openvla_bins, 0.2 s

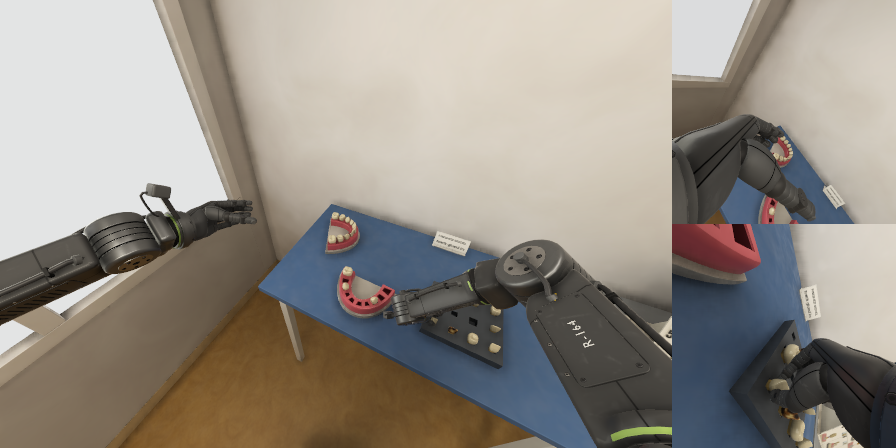R 296 292 716, 49 79 37, 47 -59 65, 3, tips 12 28 104, 13 50 105, 6 37 60, -8 34 54, -18 33 49. L -180 -24 489, 91 -2 41, 39 37 -84, 81, tips 13 10 103, 18 -89 104, 3 -89 105, -11 -90 102, -24 -88 86. Base. Camera 739, 0 -74 -67

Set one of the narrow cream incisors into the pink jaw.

128 123 124 128 128 128 0 127 129 128 128 127 128 128 128 127 128 128 127 128 128 127 128 128 128 128 128 128 255 128 128 128 128 128 128 128 128 128 128 128 128 128 128 128 128 128 128
